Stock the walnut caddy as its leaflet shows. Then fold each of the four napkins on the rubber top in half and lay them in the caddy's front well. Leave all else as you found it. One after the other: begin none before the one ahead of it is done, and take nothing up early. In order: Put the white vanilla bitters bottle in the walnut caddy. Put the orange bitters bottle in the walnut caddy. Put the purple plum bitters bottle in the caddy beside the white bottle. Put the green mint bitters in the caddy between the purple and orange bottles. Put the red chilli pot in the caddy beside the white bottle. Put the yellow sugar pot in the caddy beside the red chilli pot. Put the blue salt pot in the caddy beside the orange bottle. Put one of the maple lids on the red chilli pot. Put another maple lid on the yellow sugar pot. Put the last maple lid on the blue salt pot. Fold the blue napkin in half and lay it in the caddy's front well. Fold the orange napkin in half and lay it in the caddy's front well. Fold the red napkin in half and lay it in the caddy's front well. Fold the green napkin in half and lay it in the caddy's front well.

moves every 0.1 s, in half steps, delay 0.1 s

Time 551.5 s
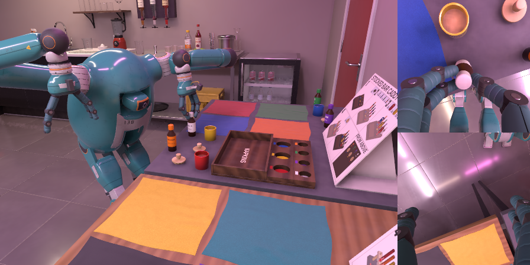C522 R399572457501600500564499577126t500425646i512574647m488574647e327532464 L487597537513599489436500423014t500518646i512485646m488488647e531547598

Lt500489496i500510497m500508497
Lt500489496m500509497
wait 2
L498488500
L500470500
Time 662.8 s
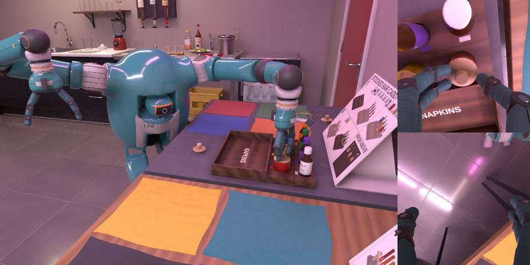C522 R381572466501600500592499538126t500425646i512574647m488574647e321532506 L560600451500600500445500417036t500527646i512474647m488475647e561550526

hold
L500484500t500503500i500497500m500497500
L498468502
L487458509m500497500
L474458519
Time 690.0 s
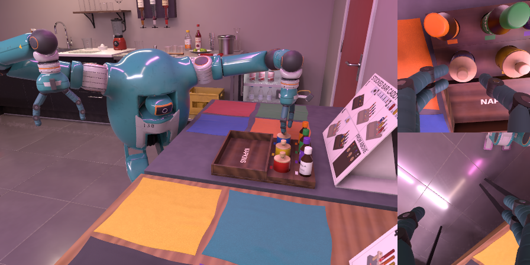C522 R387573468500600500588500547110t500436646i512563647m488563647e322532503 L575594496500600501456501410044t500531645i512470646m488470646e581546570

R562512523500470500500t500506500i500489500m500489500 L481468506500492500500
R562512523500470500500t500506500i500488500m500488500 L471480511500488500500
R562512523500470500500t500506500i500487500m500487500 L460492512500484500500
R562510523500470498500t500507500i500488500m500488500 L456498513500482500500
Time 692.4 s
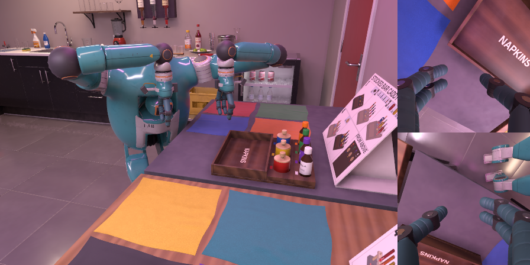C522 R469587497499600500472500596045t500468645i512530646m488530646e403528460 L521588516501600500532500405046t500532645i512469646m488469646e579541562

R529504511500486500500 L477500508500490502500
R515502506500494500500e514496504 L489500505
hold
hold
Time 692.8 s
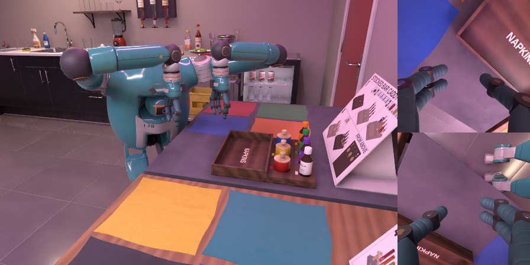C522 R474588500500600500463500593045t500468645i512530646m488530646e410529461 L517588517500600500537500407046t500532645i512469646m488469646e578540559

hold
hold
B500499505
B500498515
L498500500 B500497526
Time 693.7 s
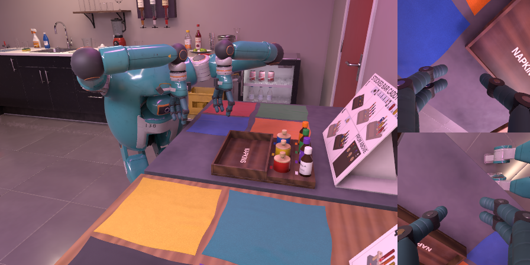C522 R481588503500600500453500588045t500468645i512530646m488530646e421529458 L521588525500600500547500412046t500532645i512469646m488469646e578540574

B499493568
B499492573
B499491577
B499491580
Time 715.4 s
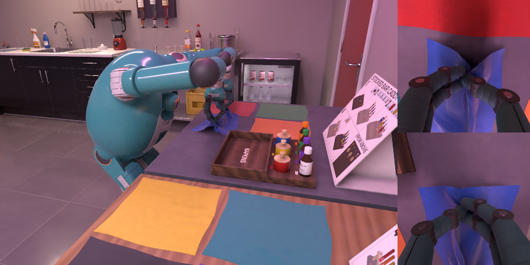C522 R514605546498600501405498531000t500496645i512504647m488501645e502540472 L525605589499600501595501469000t500504642i512494645m488493646e536550663

R500460500 L500458500
R500458500 L500458500
R500456500 L500458500
R500456500 L500456500
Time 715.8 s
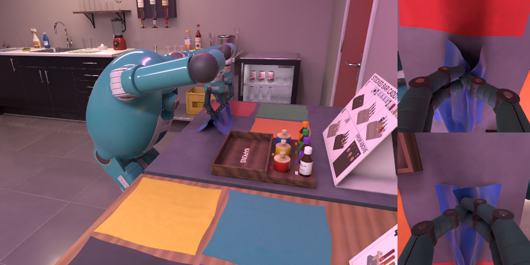C522 R514596546499600501405498531000t500496645i512504647m488501645e501535472 L526597589499600501595501469000t500504642i512494645m488493646e536547662

R500458498 L500456500
R498458500e492472501 L500458500
R498458500 L500460500
R500462500 L500462500
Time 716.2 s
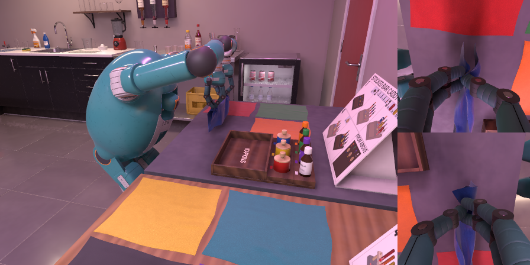C522 R513587546499600501405498531000t500496645i512504647m488501645e500530472 L526587589499600501595501469000t500504642i512494645m488493646e535542661

R500472500 L498472500
R500480500 L500480500
R500490500 L500490500
hold
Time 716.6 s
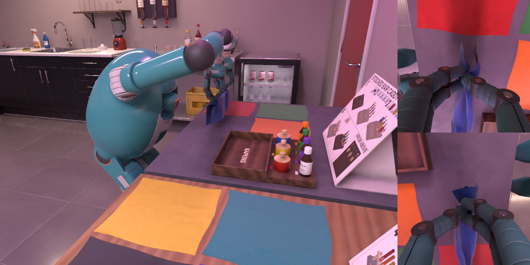C522 R513580546499600501405498531000t500496645i512504647m488501645e499527472 L526581589499600501595501469000t500504642i512494645m488493646e535540661

L500500500
hold
hold
hold
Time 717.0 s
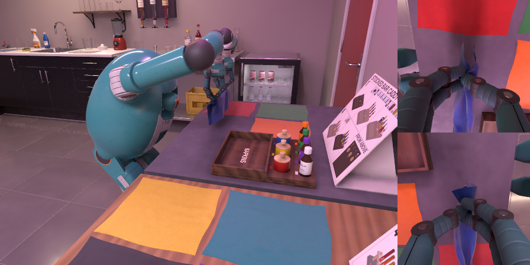C522 R513580546498600501405498531000t500496645i512504647m488501645e499527472 L526580589499600501595501469000t500504642i512494645m488493646e535539661

hold
hold
hold
hold
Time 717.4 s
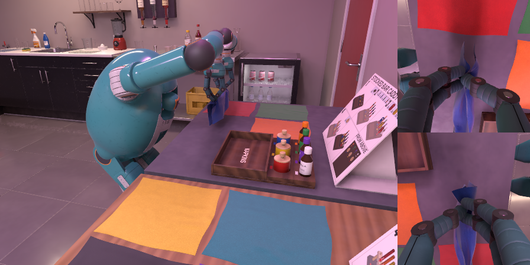C522 R513580546498600501405498531000t500496645i512504647m488501645e499527472 L526580589499600501595501469000t500504642i512494645m488493646e535539661

hold
hold
hold
hold
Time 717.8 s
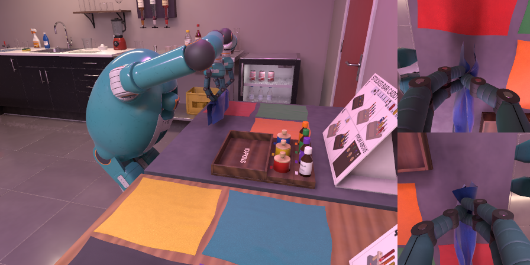C522 R513580546498600501405498531000t500496645i512504647m488501645e499527472 L526580589499600501595501469000t500504642i512494645m488493646e535539661

hold
hold
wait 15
R497500490 L497500490
R495500475 L494500477
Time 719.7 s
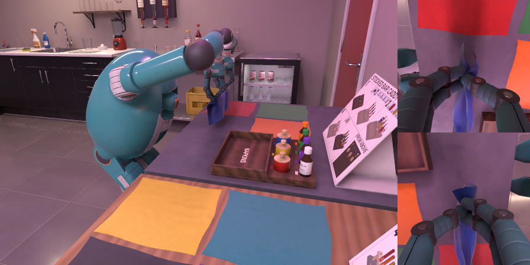C522 R513580546498600501405498531000t500496645i512504647m488501645e499527472 L526580589499600501595501469000t500504642i512494645m488493646e535539661

R490500459 L490500461
R488500446 L488500448e528498443
R487502436e463502448 L486500440e531494437
R485502434e458502443 L487500436498498500500
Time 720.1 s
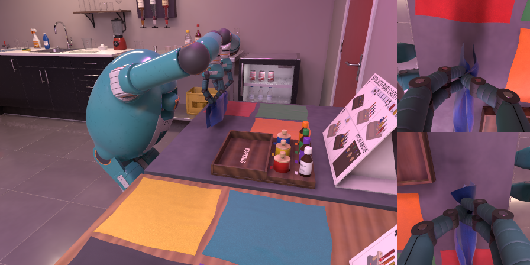C522 R511580538499600501405498531000t500496645i512504647m488501645e495528465 L523580581499600501595502469000t500504642i512494645m488493646e540540652

R483500436498500500500e458502447 L485500436
R483502436e454506445 L485502438
R485502434e450506446 L485502438
R485502434e445506448 L485500436
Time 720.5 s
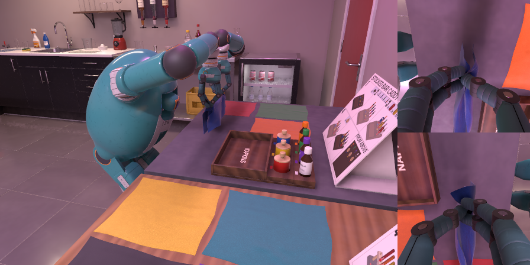C522 R508580524499600501405499531000t500496645i512504647m488501645e485528453 L520581568499600500595501470000t500504642i512494645m488493646e545539636

R483500434 L485500436
R483500436 L487500438
R485500436 L487500438
R485502434498500500500 L485500438
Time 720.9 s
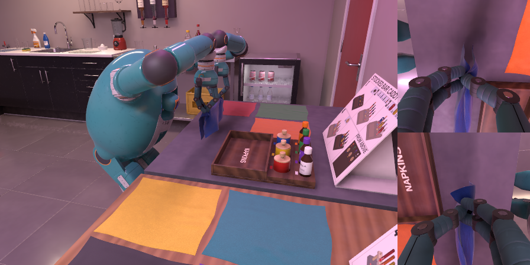C522 R504580508499600501405499531000t500496645i512504647m488501645e472530442 L516581552499600501595501470000t500504642i512494645m488493646e547538621

R485502434 L485502438498500498500
R485502436 L485500438
R483502436 L485500438
R483500434 L487500438
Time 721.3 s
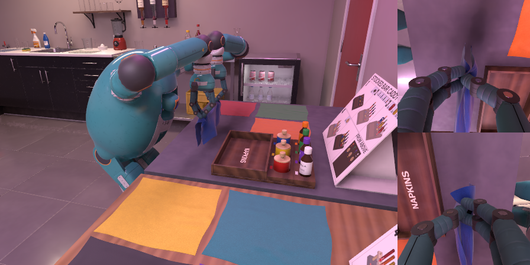C522 R500581494499600500405499531000t500496645i512504647m488501645e458532435 L513581538500600500595500470000t500504642i512494645m488493646e546537606

R485500434e426496480 L485500438
R485502436 L485502438
R489504438 L488502440
R494506441 L494504443
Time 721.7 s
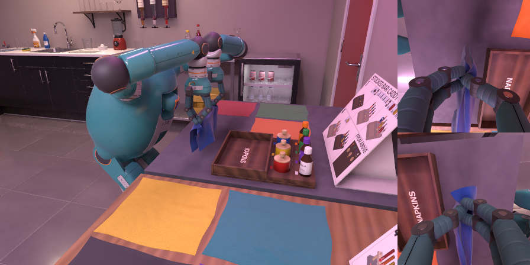C522 R496581480499600500405499530000t500496645i512504647m488501645e443532431 L509581525500600500595500470000t500504642i512494645m488493646e542536593

R508512449498500498500 L503510450
R520520460498500496500 L515518459498500498500
R533526471498502496500 L527526471498500496500
R545532479498502496500 L539532478498500496500
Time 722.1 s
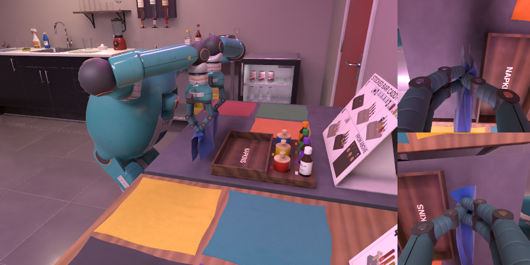C522 R498584470501600500405501530000t500496645i512504647m488501645e435533430 L510583516500600500595500470000t500504642i512494645m488493646e539537584

R552536482498500496500 L546534483498500496500
R554536484499500494500 L550536485497500494500
R554534484499500494500 L552536486497500494500
R554532484497500494500 L552534486499500494500
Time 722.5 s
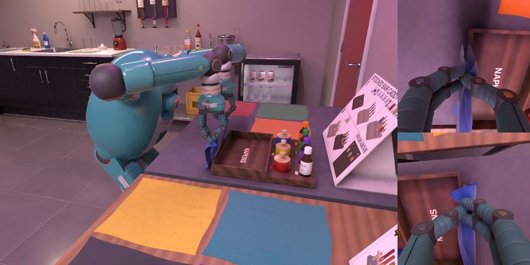C522 R510592465504600499405504531000t500496645i512504647m488501645e441536430 L520592511504600498595495470000t500504642i512494645m488493646e539541583

R556530484497500494500e534512504 L552532484499500494500
R556530484499500494500e534508506 L552532484497500494500
R554528484499500494500e534514506 L552530486497500494500
R550526485499500494500e530514505 L548528487499500494500
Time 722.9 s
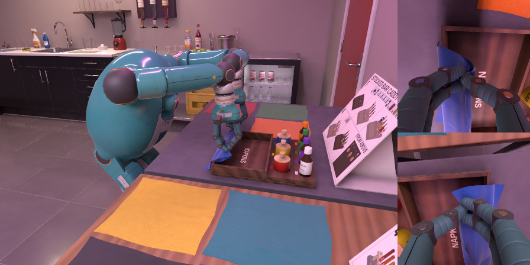C522 R522599461508600497405508531000t500496645i512504647m488501645e449539430 L532599507508600497595491470000t500504642i512494645m488493646e539545583

R540522488499500494500e524512505 L535522490498500496500
R527514491 L525514493498500496500
R512506497 L512508497
R504502498
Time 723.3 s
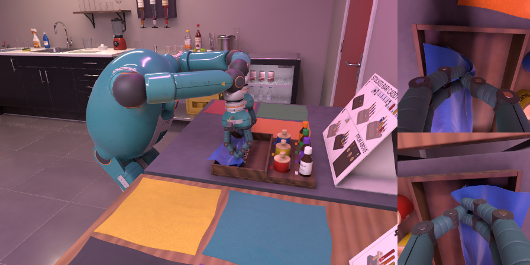C522 R529603459511599497405511530000t500496645i512504647m488501645e454542431 L539603505511599496594488470000t500504642i512494645m488493646e539547582

hold
hold
R504502498500500498500 L506500499
R508504497 L510504497
R515508496498500498500 L515508494500500498500
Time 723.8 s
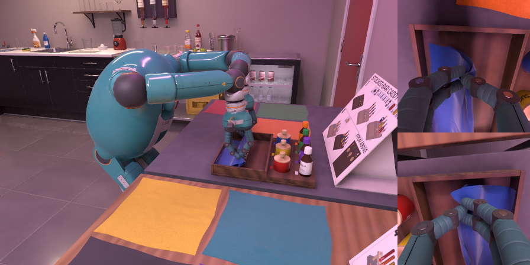C522 R530603459512599496405512530000t500496645i512504647m488501645e455542431 L539603505512599496594488470000t500504642i512494645m488493646e539547582

R519510496 L521510492
R521512494498500498500 L525510493498500498500
R523512492 L525512493498500496500
R523512494500500496500 L525512491
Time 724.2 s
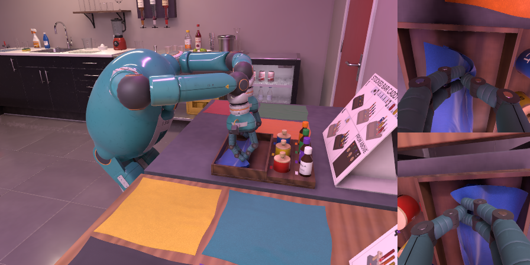C522 R534605457513599495406514530000t500496645i512504647m488501645e457544432 L544605503513599496594487470000t500504642i512494645m488493646e539548581

R523512494 L525514491498500498500
R523514494498500496500 L525514491498500498500
R523514494 L525516493498500496500
R519516494498500496500 L523516492
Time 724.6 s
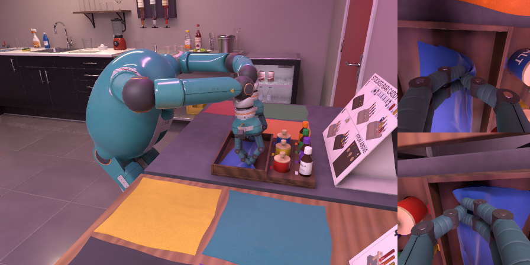C522 R539608456515599495406516530000t500496645i512504647m488501645e460546433 L549608501515599495594484470000t500504642i512494645m488493646e538550579

R517514494 L521516494
R515512496 L515512496500500498500
R510508497500500498500 L510508497
R504504498 L504504498498500498500
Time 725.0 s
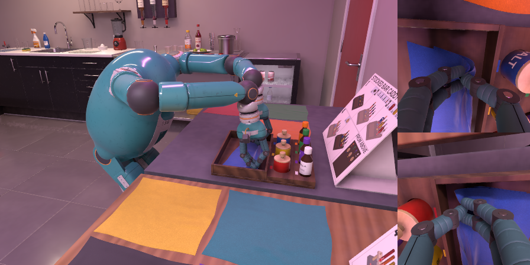C522 R543611455517598494406517530000t500496645i512504647m488501645e463548433 L554611500516599494594483470000t500504642i512494645m488493646e537552578

hold
hold
hold
hold
R502494500500500502500 L502494500502500502500
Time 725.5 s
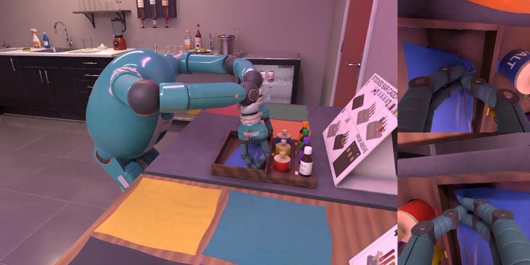C522 R543611455517598494406518530000t500496645i512504647m488501645e463548433 L554612499517598494594482470000t500504642i512494645m488493646e537552578

R502484500 L504486498
R504472500502500504500 L504476496502500504500
R504464498501500506500 L506470497501500506500
R506458499501500506500 L508466497501500506500
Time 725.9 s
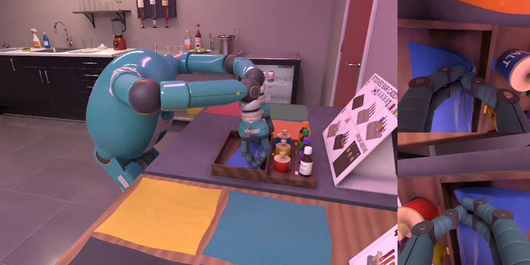C522 R544608455516599495406516530000t500496645i512504647m488501645e464547434 L555609499515599495594484470000t500504642i512494645m488493646e537551577

R506458499501500506500 L508464499501500506500
R508456499503500506500 L510462499501500506500
R508456497503500506500 L510462497503500506500
R510456497501500508500e521478514 L510464497503500506500
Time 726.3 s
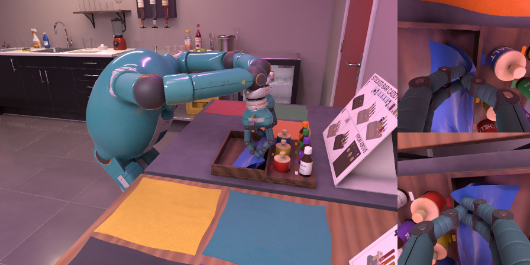C522 R545599454511599497405511530000t500496645i512504647m488501645e467544436 L557601499511599496595489470000t500504642i512494645m488493646e535547574

R510458497501500508500 L511464495501500506500
R512456497501500508500 L512464497501500506500
R510460497501500508500 L513464495503500506500
R510460497501500506500 L513466495503500506500
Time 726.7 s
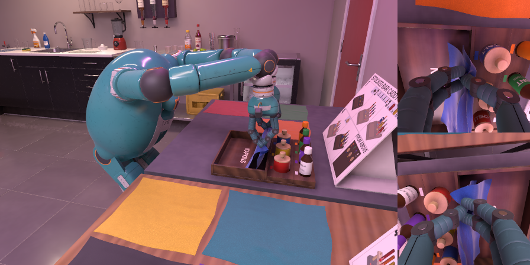C522 R547591454506600498405506531000t500496645i512504647m488501645e472540439 L559594498506600497595493470000t500504642i512494645m488493646e531543569

R510462497501500506500 L511468495501500506500
R508468497502500504500 L508476497502500504500
R506480499502500504500 L504484500502500502500e432494440
Le448498456
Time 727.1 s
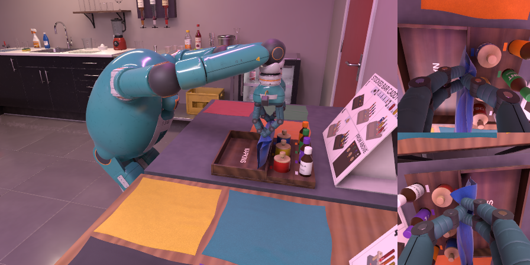C522 R549582453501600500405501531000t500496645i512504647m488501645e476538442 L561587497501600499595499470000t500504642i512494645m488493646e521540560

R500498500
L504498502
L502500502500500500500
L500500500
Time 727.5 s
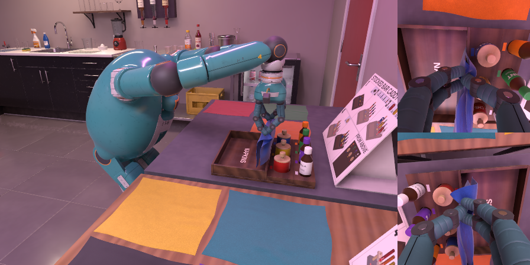C522 R549580453500600500405500531000t500496645i512504647m488501645e477538443 L561585497501600500595499469000t500504642i512494645m488493646e514539554

hold
hold
hold
hold
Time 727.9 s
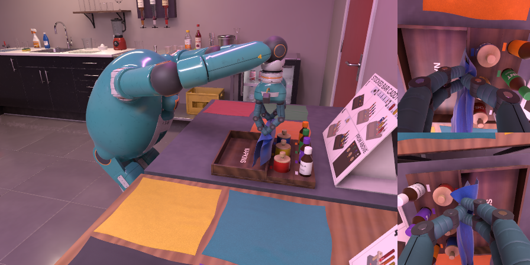C522 R549580453500600500405500531000t500496645i512504647m488501645e477538443 L561585497500600500595500469000t500504642i512494645m488493646e514539554

hold
hold
hold
hold
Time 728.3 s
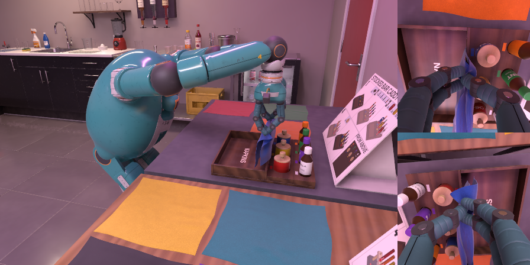C522 R549581453500600500405500531000t500496645i512504647m488501645e477538443 L561585497500600500595500469000t500504642i512494645m488493646e514539554

hold
hold
hold
hold
R498506500 L500504498e527504525
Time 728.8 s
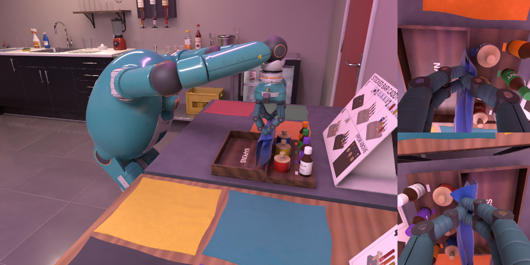C522 R549581453500600500405500531000t500496645i512504647m488501645e477538443 L561585497500600500595500469000t500504642i512494645m488493646e514539554

R494512501 L496510500e556504542
R490520503 L494520503
R485526504 L487526505
R481530504 L483526504
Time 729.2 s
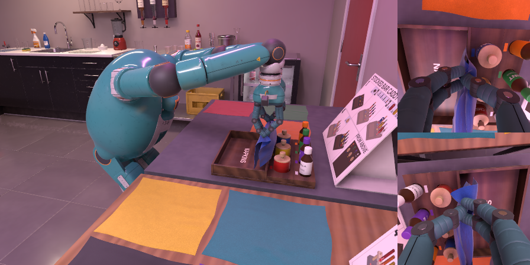C522 R548583453500600500405500531000t500496645i512504647m488501645e476539442 L561588497501600500595499469000t500504642i512494645m488493646e523540561

R479530506 L483526506
R479530508502500502500 L481526506500500502500
R477528508e483504486 L481526506500500504500
R477528508502500502500e483502488 L479526506502500504500
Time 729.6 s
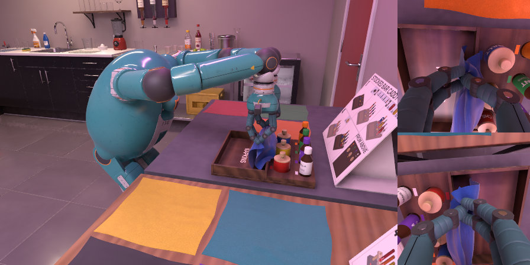C522 R544589455499600500405499531000t500496645i512504647m488501645e472541439 L557594499500600500595500469000t500504642i512494645m488493646e530543568

R475528507502500504500e485504490 L479526508502500504500
R475528507 L477524506
R475526505502500504500 L479522506500500504500
R473526507 L477524508502500504500
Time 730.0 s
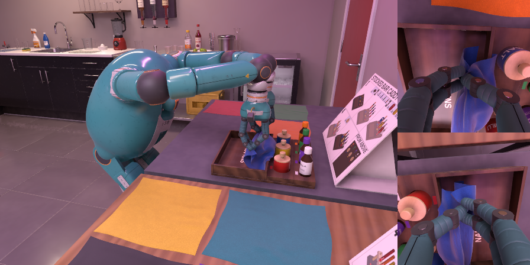C522 R539596457497600501405497530000t500496645i512504647m488501645e468542437 L552599500498600500595502469000t500504642i512494645m488493646e533546571

R473526507502500504500 L477522508502500504500
R473526507502500504500 L475520507502500504500
R475526507502500504500 L475520507501500506500
R473524509501500506500 L475520507501500506500
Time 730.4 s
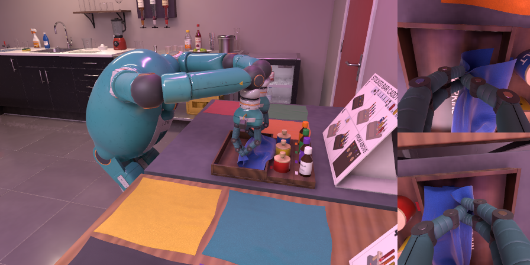C522 R533601458495600502405494531000t500496645i512504647m488501645e465544435 L547604502495600501595505469000t500504642i512494645m488493646e535550574

R473522509501500506500 L475518507501500506500
R471524509501500506500 L473516509501500506500
R471522509503500506500 L473516509503500506500
R473520507503500506500 L475516507503500506500
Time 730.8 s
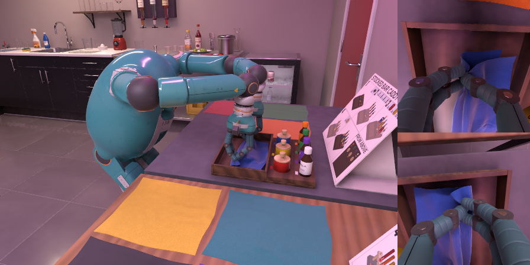C522 R527606460490600503405490531000t500496645i512504647m488501645e462545433 L541608504490600502595510469000t500504642i512494645m488493646e537552576

R475518507501500506500 L475514507501500506500
R479514506502500504500 L481510506502500504500
R485510504502500504500 L487508505
R494506501 L492504501500500502500
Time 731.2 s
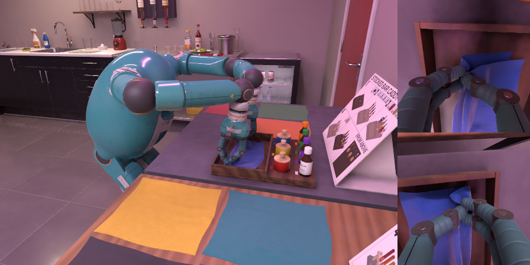C522 R522610462487599504406486530000t500496645i512504647m488501645e460546432 L536610505487599504594514470000t500504642i512494645m488493646e537555578

L498502500
hold
hold
Rt500528481 Lt500486493
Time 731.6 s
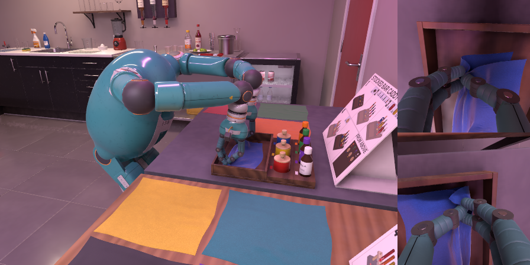C522 R520611462485599505406485530000t500496645i512504647m488501645e460547432 L535611505486599504594515470000t500504642i512494645m488493646e537555578

Rt500519488i500484491m500489493 Lt500493496i500506497m500509496
Rt500500497i500501497m500505499 Lt500506501i500496500m500497499
Rt500486500i500513499m500517501 Lt500515503i500488502m500489501
Rt500483501i500515500m500519502 Lt500516504i500487502m500488501
Rt500482502i500515501m500518502 Lt500513502
Rt500492501i500507501m500507501 Lt500505500i500495500
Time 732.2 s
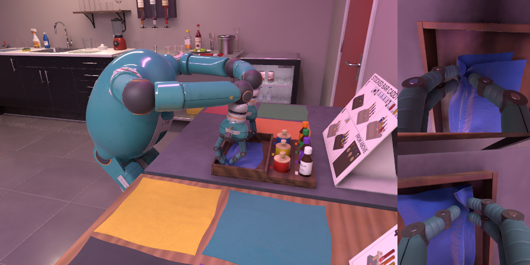C522 R520611462485599505406485530015t500483645i512515646m488516646e460547432 L535611505486599504594515470017t500518645i512484647m488484647e537555578

Rt500499500i500502500 Lt500501500
Rt500502500m500498500
Ri500499500
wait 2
R500492500498500498500 L502490500500500498500
R502480500498500496500 L502480500500500496500
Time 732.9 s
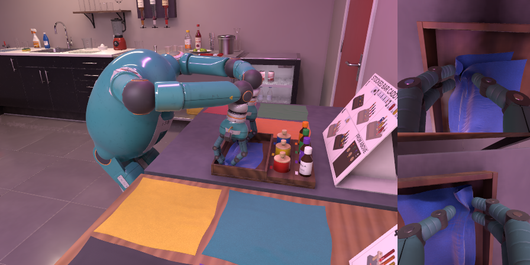C522 R520611462485599505406485530022t500480645i512519647m488519647e460547432 L535611505486599504594515470023t500520646i512481646m488481647e537555578

R504466498499500492500 L504468500499500494500
R508458499497500492500e494478499 L506458499497500492500
R514454500497500492500e498478504 L512452501497500492500
R522452500497500492500e507482507 L518452504497500492500
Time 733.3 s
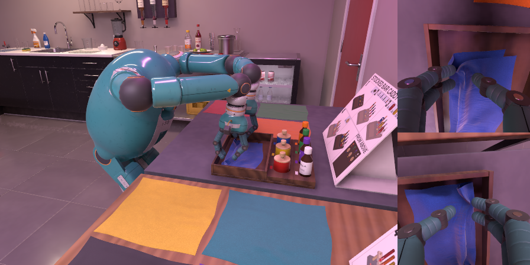C522 R521605462490599503405490531022t500480645i512519647m488519647e458544432 L536605505490599503595510470023t500520646i512481646m488481647e538551578

R524454499499500494500e511486507 L519454506499500494500
R524454501499500494500 L518450504499500494500
R524454501497500492500 L518450504497500492500
R520460500497500494500 L515458506499500492500
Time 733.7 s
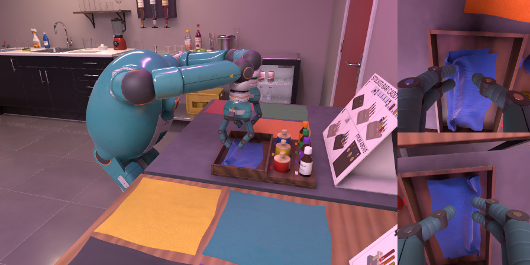C522 R527594462496600502405495531022t500480645i512519647m488519647e460540433 L540594506495600501595505470023t500520646i512481646m488481647e538545580

R516466500498500496500 L514468504499500494500
R512478499500500496500 L510478501
R506490501
L502496500
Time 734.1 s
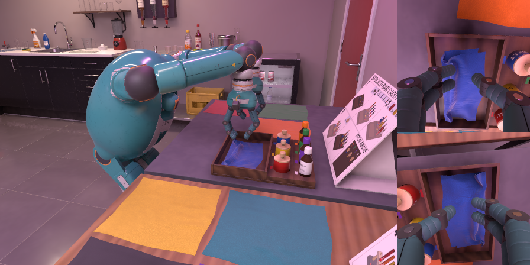C522 R530587462500600500405500531022t500480645i512519647m488519647e462538434 L543587507500600500595500470023t500520646i512481646m488481647e538540581

R500500500 L500500500
hold
R500502500 L500502500
R502510502 L500512496
R504524504 L499524492
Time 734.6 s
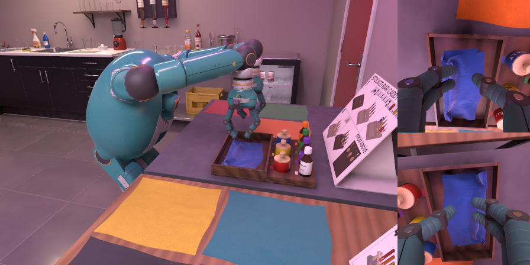C522 R531587462500600500405500531022t500480645i512519647m488519647e462538434 L543587507500600500595500470023t500520646i512481646m488481647e538540581

R503540506 L499540488
R505552509500500502500 L500552484
R505560511 L498560482500500502500
R507562511e508518501 L498562480
